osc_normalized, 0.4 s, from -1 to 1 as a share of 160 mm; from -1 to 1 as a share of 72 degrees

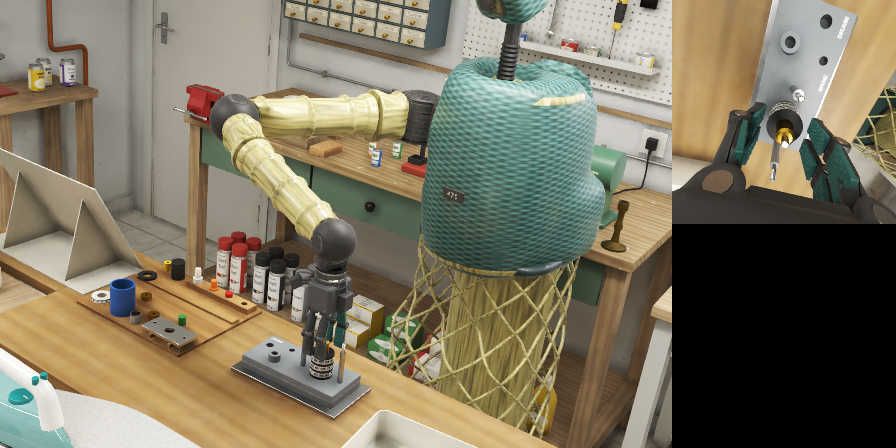R 699 62 117, 0 0 -100, -99 -14 0, 56. Camera 1878 1053 1042, -70 -59 -39, -67 74 9

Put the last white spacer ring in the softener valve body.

[0.047, -0.212, 0.349, 0.000, 0.000, 0.000, 0.00]
